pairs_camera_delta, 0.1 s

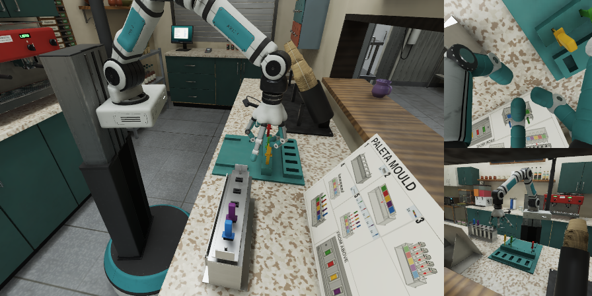R 147 -14 727, -1 84 54, 98 11 -15, 29, tips 0 -23 133, 111 -36 131, 14 18 133, -13 18 132, -110 -35 132. Base. Camera 561, 0 -84 -54

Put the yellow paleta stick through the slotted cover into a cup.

position x=+20 y=-19 z=+40 rotation rx=+0.0 ry=+0.0 rz=+0.1 grip=+1 index index_x=+2 index_y=-1 index_z=-2 middle middle_x=+0 middle_y=+0 middle_z=+0 ring ring_x=+0 ring_y=+0 ring_z=+0 little little_x=-4 little_y=-1 little_z=-4 | base forward=+0 left=+0 turn_left=+0.0
